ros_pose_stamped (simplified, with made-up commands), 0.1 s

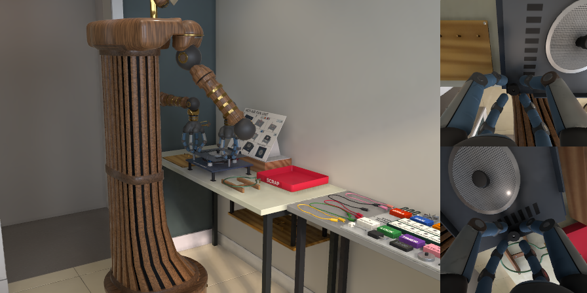R 445 -115 134, 0 0 -100, 25 -97 0, 43, tips 0 -32 179, 31 0 179, 0 31 179, -31 0 179. L 371 138 134, 0 0 -100, 63 -77 0, 44, tips 0 32 179, 32 0 179, 0 -31 179, -31 0 179. Base. Camera -1232 -2185 789, 60 77 -22, 79 -61 0
right_pose: {position: {x: 0.4454, y: -0.1146, z: 0.1342}, orientation: {x: -0.992, y: -0.126, z: 0.000, w: 0.002}}
right_gripper: {position: 0.0433}
right_thumb: {thumb_x: 0.0000, thumb_y: -0.0315, thumb_z: 0.1787}
right_index: {index_x: 0.0314, index_y: 0.0000, index_z: 0.1787}
right_middle: {middle_x: 0.0000, middle_y: 0.0314, middle_z: 0.1787}
right_ring: {ring_x: -0.0314, ring_y: 0.0000, ring_z: 0.1787}
left_pose: {position: {x: 0.3714, y: 0.1385, z: 0.1338}, orientation: {x: 0.942, y: 0.336, z: 0.002, w: 0.001}}
left_gripper: {position: 0.0436}
left_thumb: {thumb_x: 0.0000, thumb_y: 0.0319, thumb_z: 0.1790}
left_index: {index_x: 0.0316, index_y: 0.0000, index_z: 0.1789}
left_middle: {middle_x: 0.0000, middle_y: -0.0313, middle_z: 0.1789}
left_ring: {ring_x: -0.0315, ring_y: 0.0000, ring_z: 0.1787}
base: {forward: 0.0000, left: 0.0000, turn_left: 0.000}

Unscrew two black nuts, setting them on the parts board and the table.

right_pose: {position: {x: 0.4454, y: -0.1146, z: 0.1341}, orientation: {x: -0.992, y: -0.126, z: 0.000, w: 0.002}}
right_gripper: {position: 0.0381}
right_thumb: {thumb_x: 0.0000, thumb_y: -0.0275, thumb_z: 0.1787}
right_index: {index_x: 0.0279, index_y: 0.0000, index_z: 0.1787}
right_middle: {middle_x: 0.0000, middle_y: 0.0279, middle_z: 0.1787}
right_ring: {ring_x: -0.0279, ring_y: 0.0000, ring_z: 0.1787}
left_gripper: {position: 0.0376}
left_thumb: {thumb_x: 0.0000, thumb_y: 0.0279, thumb_z: 0.1790}
left_index: {index_x: 0.0276, index_y: 0.0000, index_z: 0.1789}
left_middle: {middle_x: 0.0000, middle_y: -0.0273, middle_z: 0.1789}
left_ring: {ring_x: -0.0280, ring_y: 0.0000, ring_z: 0.1787}
base: {forward: 0.0000, left: -0.0001, turn_left: 0.000}
